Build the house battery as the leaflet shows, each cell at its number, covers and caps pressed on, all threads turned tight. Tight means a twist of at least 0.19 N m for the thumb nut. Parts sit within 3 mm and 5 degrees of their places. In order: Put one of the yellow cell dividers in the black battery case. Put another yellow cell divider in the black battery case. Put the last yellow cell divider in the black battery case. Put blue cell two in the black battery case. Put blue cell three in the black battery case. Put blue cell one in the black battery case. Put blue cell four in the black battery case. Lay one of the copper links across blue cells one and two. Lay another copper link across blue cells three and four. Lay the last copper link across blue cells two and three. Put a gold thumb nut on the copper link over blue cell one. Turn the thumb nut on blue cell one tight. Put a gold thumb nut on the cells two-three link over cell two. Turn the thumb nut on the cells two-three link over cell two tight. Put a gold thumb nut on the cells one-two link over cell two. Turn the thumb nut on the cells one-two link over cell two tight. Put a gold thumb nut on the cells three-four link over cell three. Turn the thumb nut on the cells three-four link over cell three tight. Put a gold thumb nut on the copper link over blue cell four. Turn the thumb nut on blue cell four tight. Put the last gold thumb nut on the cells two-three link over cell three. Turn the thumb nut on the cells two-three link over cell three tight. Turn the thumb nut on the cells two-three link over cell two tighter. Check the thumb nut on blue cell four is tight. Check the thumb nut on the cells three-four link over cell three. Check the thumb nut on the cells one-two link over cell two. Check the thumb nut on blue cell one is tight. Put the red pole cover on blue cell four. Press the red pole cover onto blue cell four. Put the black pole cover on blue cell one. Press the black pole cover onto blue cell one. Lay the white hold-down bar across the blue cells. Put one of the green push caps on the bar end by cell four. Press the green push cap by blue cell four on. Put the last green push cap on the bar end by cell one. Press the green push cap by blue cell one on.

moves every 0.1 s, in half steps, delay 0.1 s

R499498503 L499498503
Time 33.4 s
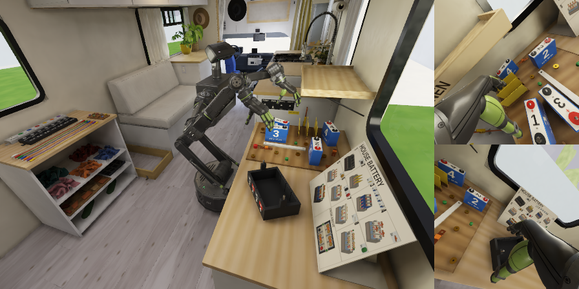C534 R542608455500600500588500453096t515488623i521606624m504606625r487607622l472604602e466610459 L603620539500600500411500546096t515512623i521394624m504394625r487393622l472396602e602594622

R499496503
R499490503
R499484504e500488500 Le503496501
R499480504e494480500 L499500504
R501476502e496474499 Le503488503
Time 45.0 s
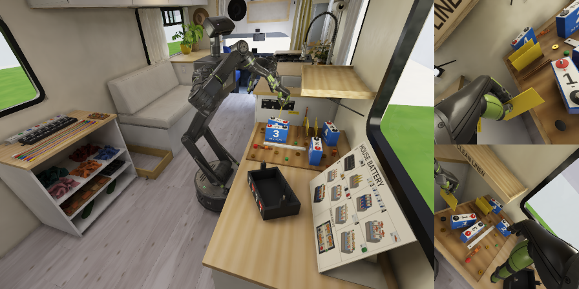C534 R551581499500600500600500491096t515488623i521606624m504606625r487607622l472604602e477571458 L608636575500600500406500533000t515461624i524450625m506449625r490458556l478458551e600584660

L499434503
L498412501
L500402500
L500400500
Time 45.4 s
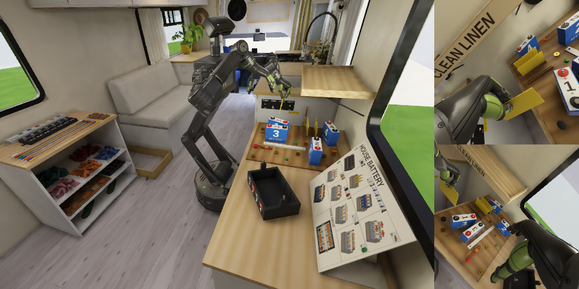C534 R550581499500600500600500491096t515488623i521606624m504606625r487607622l472604602e477571458 L608621575501600500406500533000t515461624i524450625m506449625r490458556l478458551e600579660

Re502500499 L498408501e502450495
L498424501
L499448503
L499478503
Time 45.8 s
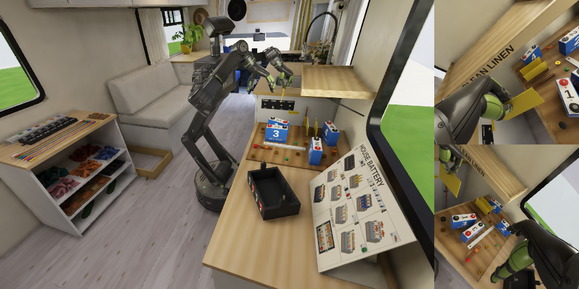C534 R550581499500600500600500491096t515488623i521606624m504606625r487607622l472604602e477571458 L608603575500600500406500533000t515461624i524450625m506449625r490458556l478458551e601568658

L499494503
hold
hold
B500498499
B501493494
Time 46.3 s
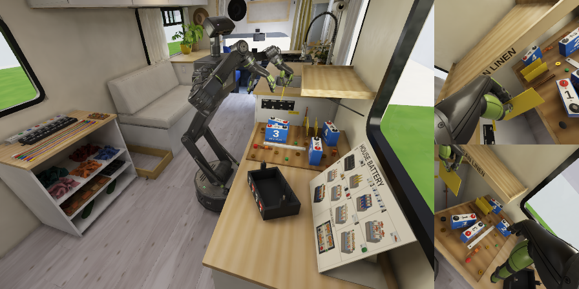C534 R550581499500600500600500491096t515488623i521606624m504606625r487607622l472604602e477571458 L608602575500600500406500533000t515461624i524450625m506449625r490458556l478458551e601568658

B502486488
B503478481
B504470475
B504463469
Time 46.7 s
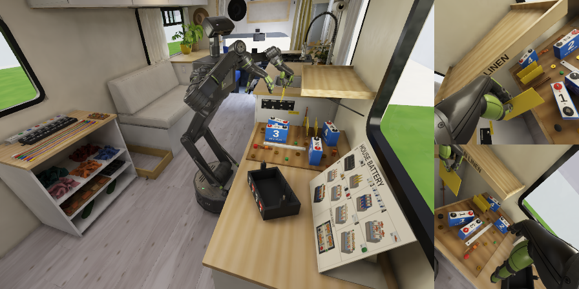C534 R544580490500600499599500487096t515488623i521606624m504606625r487607622l472604602e467572451 L605602564500600500407500537000t515461624i524450625m506449625r490458556l478458551e601568643

B505457464
B505452460
B505447455
B505443452
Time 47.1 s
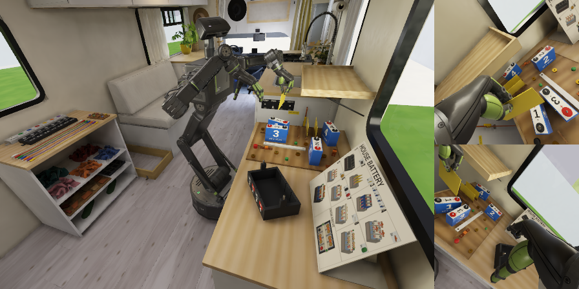C534 R525581466500600500597500476096t515488623i521606624m504606625r487607622l472604602e442571435 L594602533500600500412500547000t515461624i524450625m506449625r490458556l478458551e599568610

B506441450
B506439449
B506437447
B506437447
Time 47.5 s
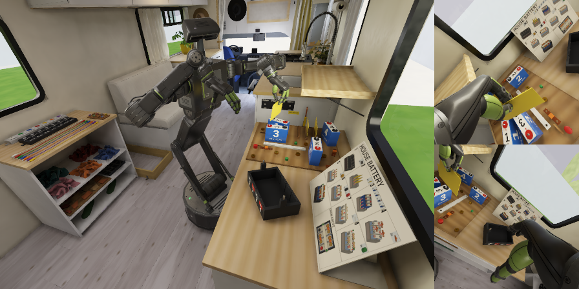C534 R495580439500600499592500461096t515488623i521606624m504606625r487607622l472604602e408572420 L573602494500600500420500560000t515461624i524450625m506449625r490458556l478458551e589568569

B507438448
B506440450
B505443452
B505447455
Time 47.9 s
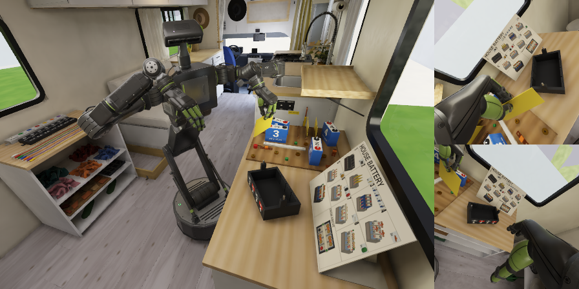C534 R460581414500600500585500447096t515488623i521606624m504606625r487607622l472604602e371571411 L546602457500600500431500572000t515461624i524450625m506449625r490458556l478458551e574568530

B505452460
B505457464
B504462468
B504470474
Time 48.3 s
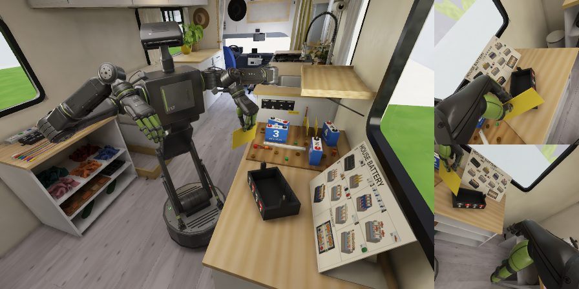C534 R432580403501600500579499439096t515488623i521606624m504606625r487607622l472604602e350571408 L522601436501600500439501579000t515461624i524450625m506449625r490458556l478458551e563568508

B503478481
B502485487
B501493494
hold
